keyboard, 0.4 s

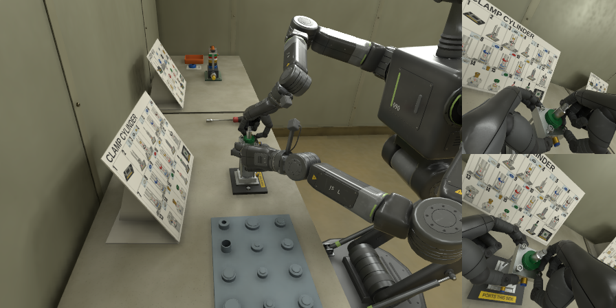R 85 465 846, 0 100 1, -98 0 19, 1, tips 17 34 106, 20 59 107, 6 43 70, -10 40 62, -21 40 56. L 69 467 796, -8 34 94, 100 0 8, 52, tips 15 -14 124, 23 -80 125, 6 -80 126, -10 -43 56, -22 -42 51. Base. Camera 614, 1 53 85, 100 -2 0

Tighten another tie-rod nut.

R> d1 f1 e13 x1 thumb 2 12 -6 index 3 -8 -6 middle 0 0 -4 ring 0 0 -4 little 1 1 -4 L> x15
